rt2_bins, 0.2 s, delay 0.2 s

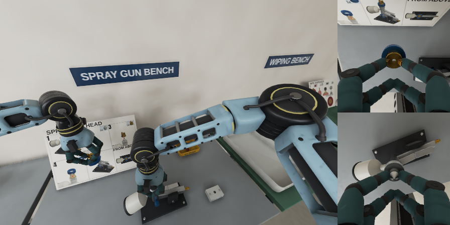R 345 39 187, 0 0 -100, -10 -100 0, 10, tips 19 -12 129, 19 14 130, -19 6 130, -19 -3 131. L 428 267 261, 0 0 -100, 25 -97 0, 18, tips 19 17 130, 19 -17 130, -19 -4 125, -19 5 125. Base. Camera 143 -5 632, 84 -6 -54, -7 -100 0

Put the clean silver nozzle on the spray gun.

0 133 131 128 130 128 45 255 128 128 128 128 128 128 128 128 128 128 128 128 128 128 128 128 128 128 248 128 128 128 128 128 128 128 128 128 128 128 128 128 128 128
